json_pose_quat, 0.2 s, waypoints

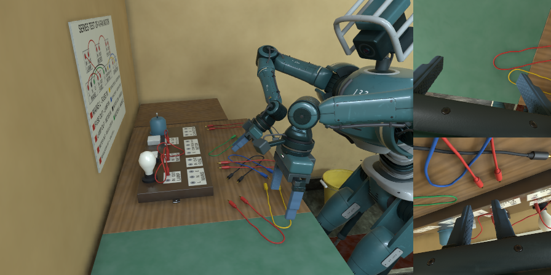R 472 -157 79, 71 -13 -69, 22 98 4, 28. L 443 358 174, 18 -1 -98, 0 -100 1, 110. Base. Camera 644 975 595, -5 -92 -38, -100 7 -5
{"right": {"position": [0.472, -0.157, 0.079], "rotation": [0.393, 0.107, 0.913, -0.026], "gripper": 0.028}, "left": {"position": [0.443, 0.358, 0.174], "rotation": [0.003, 0.996, -0.001, 0.093], "gripper": 0.110}, "base": [0.000, 0.000, 0.000]}

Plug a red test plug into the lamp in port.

{"right": {"position": [0.471, -0.158, 0.071], "rotation": [0.393, 0.086, 0.915, -0.039]}}
